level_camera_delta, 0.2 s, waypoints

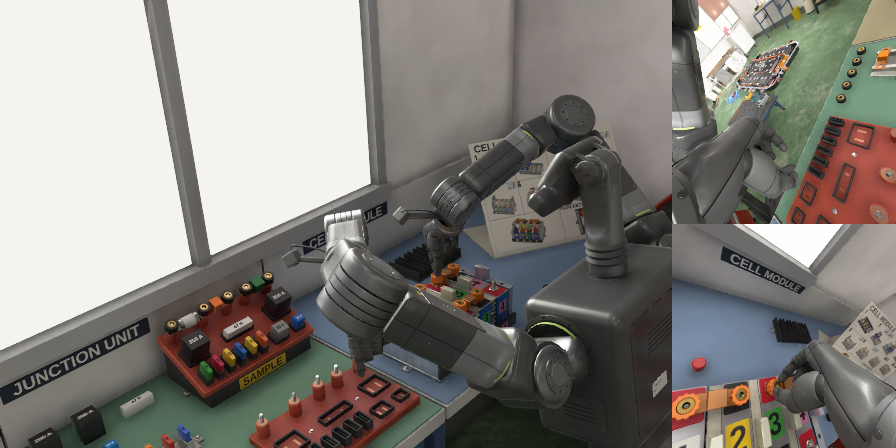R 156 731 1342, 1 100 -1, -12 1 99, 1, tips 15 36 124, 16 58 125, 7 44 74, -10 40 66, -22 39 60. L -20 720 1011, 0 100 0, -17 0 99, 20, tips 15 -22 124, 15 -71 126, 7 -43 74, -10 -40 66, -22 -39 59. Base. Camera 1724, -3 41 91, 100 8 0

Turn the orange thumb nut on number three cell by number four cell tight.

R500500500500441500501t500500500i500501500m500500500r500500499l500500499 L500500500500500500501t500500500i500500500m500500500r500500500l501500499
